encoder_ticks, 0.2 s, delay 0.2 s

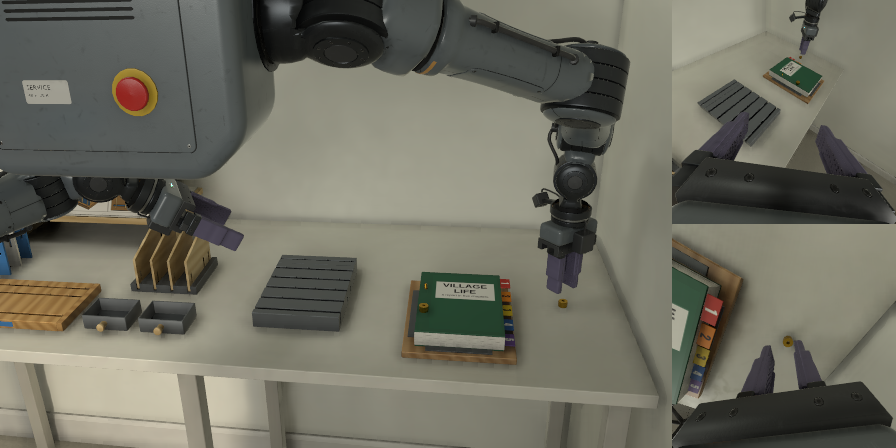R joints 49 61 -74 57 -63 -5 -137, 439 -570 52, -1 0 -100, 64 -77 -1, 30. L joints -38 18 -22 144 -39 -44 -171, 224 -16 238, 39 -73 -56, -88 -47 0, 94. Torso joints 525. Base. Camera -711 -369 673, 90 17 -41, 17 -98 -4
2609,2738,1211,2702,1326,1991,491,30,1619,2254,1798,3682,1600,1545,106,94,525,0,0,2048

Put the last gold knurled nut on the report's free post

2617,2727,1193,2676,1338,1998,419,30,1619,2254,1798,3682,1599,1545,107,94,525,0,0,2048
